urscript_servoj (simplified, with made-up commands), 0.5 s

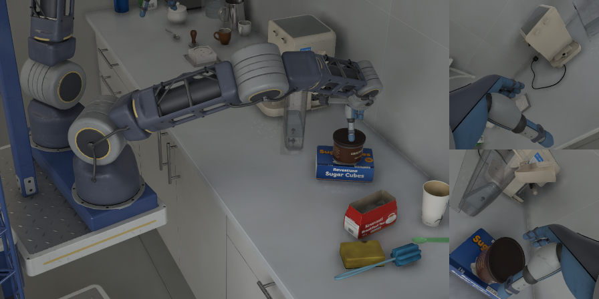R joints 46 61 50 75 -11 39 -61, 816 -244 139, 1 2 -100, 69 72 2, 81, tips 8 -10 103, 18 86 105, 3 95 104, -10 90 102. L joints 21 7 -17 117 45 34 -71, 599 340 300, 0 0 -100, -100 0 0, 81, tips 13 10 103, 18 -89 104, 3 -89 105, -11 -90 102. Torso joints 469. Camera -298 -1358 1067, 46 70 -54, 83 -55 0
right: servoj([0.8059, 1.0598, 0.8762, 1.3144, -0.1898, 0.6879, -1.0603])
right: rq_move(0)
right: set_thumb([0.008, -0.010, 0.103])
right: set_index([0.018, 0.086, 0.105])
right: set_middle([0.003, 0.095, 0.104])
right: set_ring([-0.010, 0.090, 0.102])
left: servoj([0.3579, 0.1167, -0.3044, 2.0421, 0.7878, 0.5940, -1.2311])
left: rq_move(0)
left: set_thumb([0.013, 0.010, 0.103])
left: set_index([0.018, -0.089, 0.104])
left: set_middle([0.003, -0.089, 0.105])
left: set_ring([-0.011, -0.090, 0.102])
set_torso([0.469])

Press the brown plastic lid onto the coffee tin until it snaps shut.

right: servoj([0.7955, 1.0803, 0.8572, 1.3110, -0.1880, 0.7067, -1.0495])
right: set_index([0.018, 0.090, 0.104])
right: set_ring([-0.010, 0.091, 0.102])
